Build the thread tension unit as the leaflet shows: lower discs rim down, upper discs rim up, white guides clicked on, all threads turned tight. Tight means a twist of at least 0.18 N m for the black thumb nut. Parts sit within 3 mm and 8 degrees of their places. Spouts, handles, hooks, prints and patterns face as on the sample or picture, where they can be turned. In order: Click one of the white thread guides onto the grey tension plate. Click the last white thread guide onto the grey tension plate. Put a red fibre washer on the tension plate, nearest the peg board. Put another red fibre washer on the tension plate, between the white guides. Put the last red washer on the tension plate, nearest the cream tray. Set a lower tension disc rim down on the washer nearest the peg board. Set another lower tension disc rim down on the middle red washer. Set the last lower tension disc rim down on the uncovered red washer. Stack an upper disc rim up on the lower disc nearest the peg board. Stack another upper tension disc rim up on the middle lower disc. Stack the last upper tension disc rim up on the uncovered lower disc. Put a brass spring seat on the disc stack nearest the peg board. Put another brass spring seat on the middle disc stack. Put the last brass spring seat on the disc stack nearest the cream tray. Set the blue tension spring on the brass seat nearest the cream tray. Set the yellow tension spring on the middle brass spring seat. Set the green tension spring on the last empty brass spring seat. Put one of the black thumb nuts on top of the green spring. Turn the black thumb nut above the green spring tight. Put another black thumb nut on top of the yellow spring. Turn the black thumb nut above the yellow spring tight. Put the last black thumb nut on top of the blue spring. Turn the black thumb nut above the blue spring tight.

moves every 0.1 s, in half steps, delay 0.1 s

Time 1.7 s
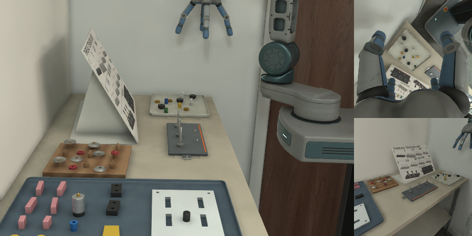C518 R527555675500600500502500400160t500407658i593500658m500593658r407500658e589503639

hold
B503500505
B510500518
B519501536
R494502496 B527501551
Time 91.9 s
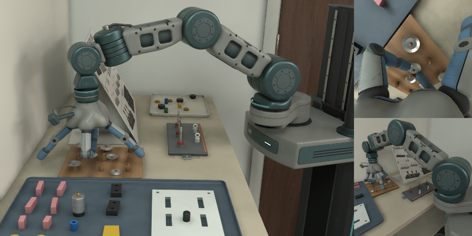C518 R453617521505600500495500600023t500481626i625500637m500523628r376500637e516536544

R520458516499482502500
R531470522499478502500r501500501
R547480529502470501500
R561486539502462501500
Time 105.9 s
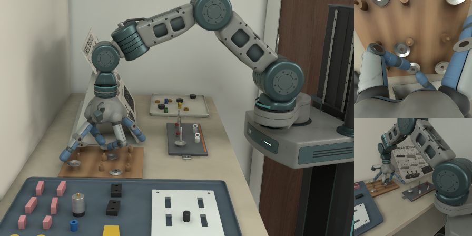C518 R459620541500600500432500573022t500480628i627500635m500521628r379500640e523525552

R506462500
R516460497
R525460496
R536466496
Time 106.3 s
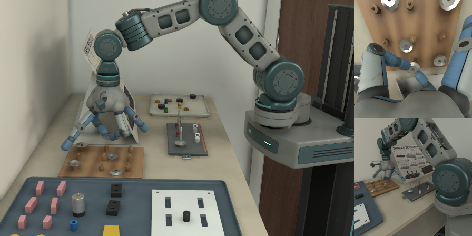C518 R461613541500600500432500573022t500480628i627500635m500521628r379500640e527522552

R544474495500502500500
R556482492500510500500
R565486491500522500500
R578490490501536498500e571480491
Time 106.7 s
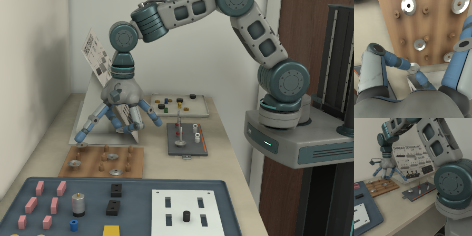C518 R472607539499600500436500577022t500480628i627500635m500521628r379500640e536516552

R591494488501550498500
R602496488501560498500
R605494493500562500500
R594494498500556500500
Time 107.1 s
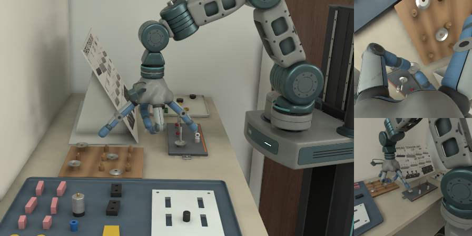C518 R491606537499600500470500595022t500480628i627500635m500521628r379500640e553511550

R582494504501548498500
R559494513501540498500
R540494525501532498500
R526494541501532498500
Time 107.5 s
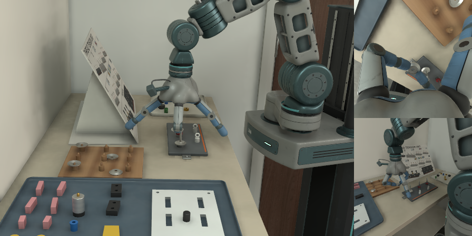C518 R507605538499600500503500600022t500480628i627500635m500521628r379500640e569507552

R514494556501534498500
R504494572501538498500
R500496583501538498500
R494496594500526500500
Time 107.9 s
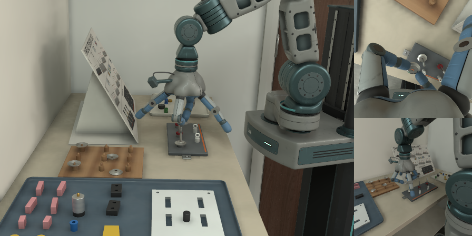C518 R510604551500600500530500596022t500480628i627500635m500521628r379500640e574505555

R490498598500512500500
R489502590
R491508573
R494514553
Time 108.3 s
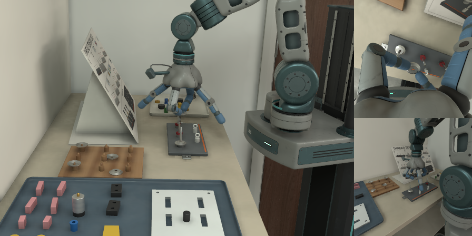C518 R508604571500600499538501593022t500480628i627500635m500521628r379500640e571504559

R495520537
R497522520
R499518508
R501510503
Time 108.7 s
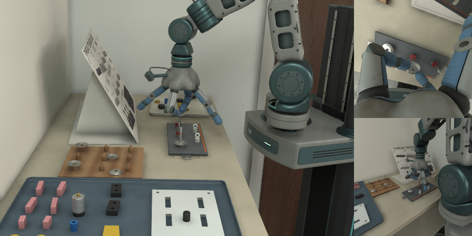C518 R507608578500600500538500593022t500480628i627500635m500521628r379500640e567505561

hold
hold
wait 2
R501502498
R503504497
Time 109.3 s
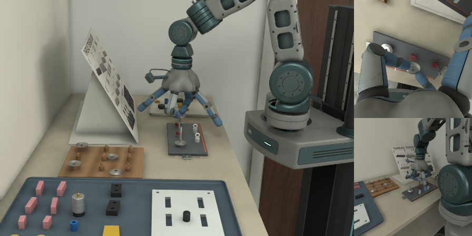C518 R507609578500600500538500593022t500480628i627500635m500521628r379500640e566505562

R503506497
R502506501
R500508500
R500508500
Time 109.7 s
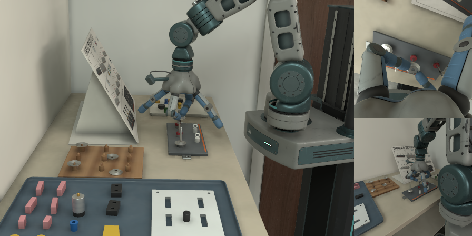C518 R508610577500600500538500593022t500480628i627500635m500521628r379500640e566505562

R500506500
R500506500
R500508500
R500510500
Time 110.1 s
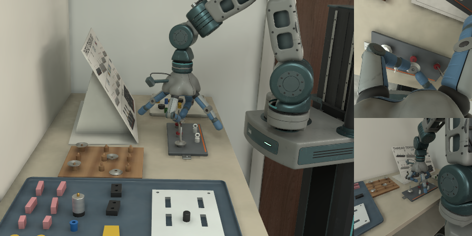C518 R508612577500600500538500593022t500480628i627500635m500521628r379500640e565505562

R502510501
R500512500
R500512500
R500512500
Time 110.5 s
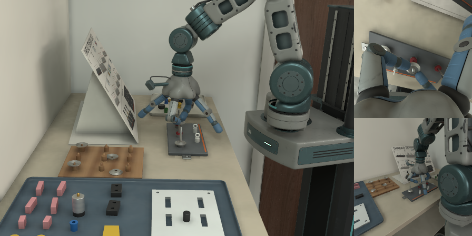C518 R508614577500600500538500593022t500480628i627500635m500521628r379500640e564506562

R500510500
R500508500
R500506500
R500510500
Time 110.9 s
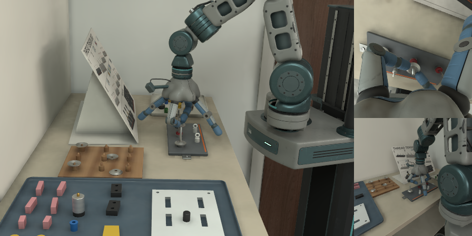C518 R508616577500600500538500593022t500480628i627500635m500521627r379500640e563506562

R500512500
R500500500i499500501r495500496
hold
Rr496500496
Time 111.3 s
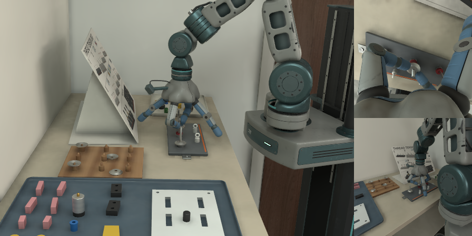C518 R508616578500600500538500593022t500480628i627500635m500521627r376500638e562506563

Rr498500498
Rr498500498
Rr498500498
hold
R502500501
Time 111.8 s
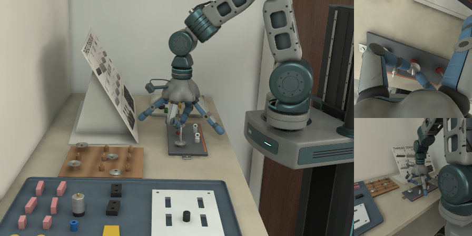C518 R508616577500600500538500593022t500480628i626500636m500521627r373500635e563506563

hold
R502502501
hold
hold
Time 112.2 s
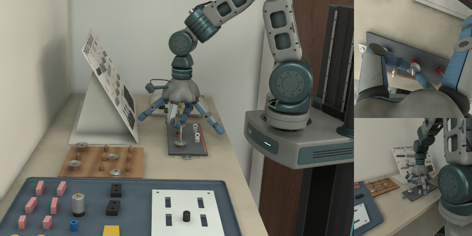C518 R508616578500600500538500593022t500480628i626500636m500521627r372500634e563506563

R502502501
R502504501
R502506501
R502508501
R502510501502502501500
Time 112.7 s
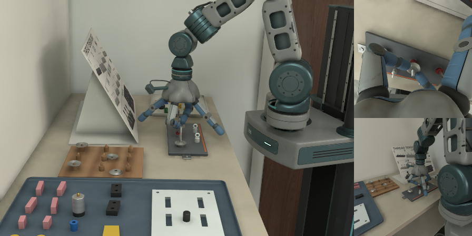C518 R508617578500600500538500593022t500480628i626500636m500521627r372500634e562506563

R503512499
R503512499500500500500
R502512501
R502512501
